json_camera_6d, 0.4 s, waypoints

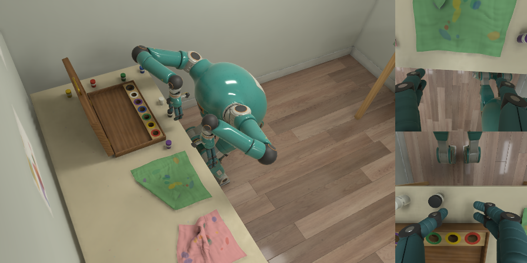R -126 -97 1950, -8 62 78, 51 70 -50, 47, tips 0 -34 145, 12 31 147, -12 31 147. L 35 106 1732, -8 62 78, -47 -71 52, 126, tips 0 75 145, 12 -74 147, -12 -74 147. Base. Camera 1554, 8 -62 -78
{"right": {"position": [-0.126, -0.097, 1.950], "rotation": [0.858, -0.357, 0.369, 0.507, 0.699, -0.504], "gripper": 0.047, "thumb": [0.000, -0.034, 0.145], "index": [0.012, 0.031, 0.147], "middle": [-0.012, 0.031, 0.147]}, "left": {"position": [0.035, 0.106, 1.732], "rotation": [-0.879, 0.326, -0.347, -0.470, -0.711, 0.523], "gripper": 0.126, "thumb": [0.000, 0.075, 0.145], "index": [0.012, -0.074, 0.147], "middle": [-0.012, -0.074, 0.147]}, "base": [0.000, 0.000, 0.000]}

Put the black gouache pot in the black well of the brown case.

{"right": {"position": [-0.145, -0.139, 1.965], "rotation": [0.858, -0.357, 0.369, 0.507, 0.699, -0.504], "gripper": 0.046, "thumb": [0.000, -0.032, 0.145], "index": [0.012, 0.031, 0.146], "middle": [-0.012, 0.031, 0.146]}, "left": {"position": [0.035, 0.106, 1.732], "rotation": [-0.879, 0.326, -0.348, -0.470, -0.711, 0.523], "gripper": 0.126, "thumb": [0.000, 0.075, 0.145], "index": [0.012, -0.074, 0.147], "middle": [-0.012, -0.074, 0.147]}, "base": [0.000, 0.000, 0.000]}
